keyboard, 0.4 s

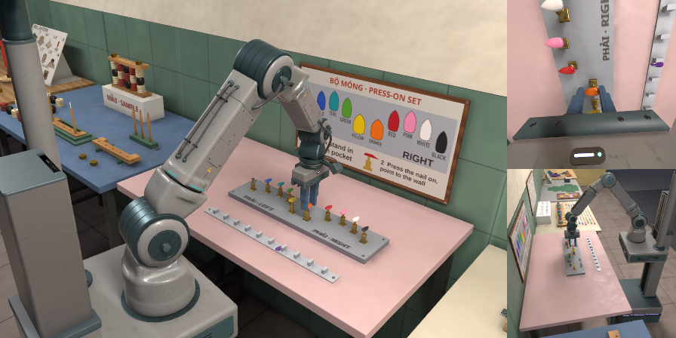R 160 694 1161, 0 100 0, -70 0 -72, 28. Base. Camera 1581, 0 45 89, 100 -1 0

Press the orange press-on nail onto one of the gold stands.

> f5 x27
